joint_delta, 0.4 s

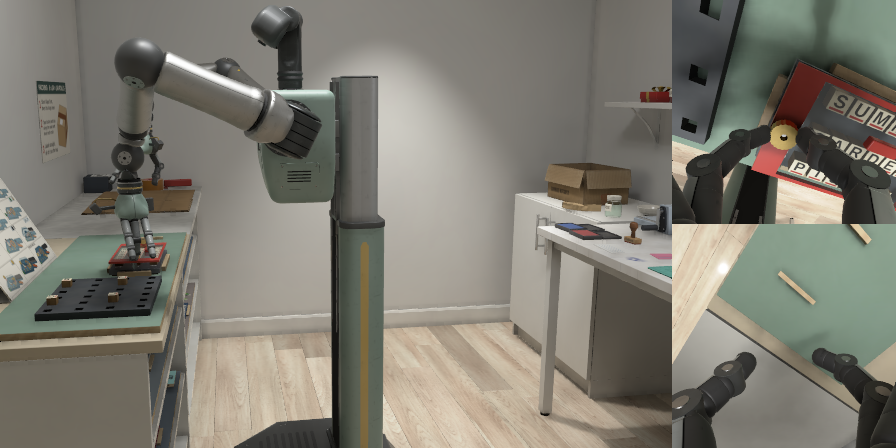R joints 143 59 -137 110 -83 23 88, 468 -394 188, -1 0 -100, 73 69 -1, 48, tips 0 -33 145, 23 103 129, 0 32 146, -23 103 129. L joints 117 18 -122 115 -60 15 -68, 450 72 72, -1 1 -100, 32 -95 -1, 18, tips 0 19 145, 23 -103 128, 0 -17 146, -23 -103 128. Torso joints 657. Base. Camera 216 1772 454, -15 -97 -19, -99 15 0

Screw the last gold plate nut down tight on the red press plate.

R501500500500499500500501t500499500i500500500m500501500r500500500 L520493477505528508330485t500476489i500500500m500534482r500500500 B500500500
